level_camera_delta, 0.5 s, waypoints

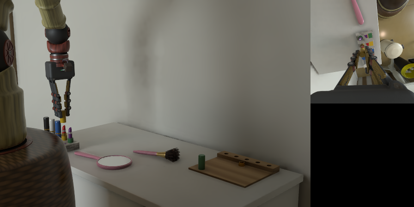R -333 344 1507, 1 100 0, -82 1 -57, 19. Base. Camera 477, 0 21 98, 100 1 0

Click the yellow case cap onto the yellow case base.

R501503500500500500481 B500500500
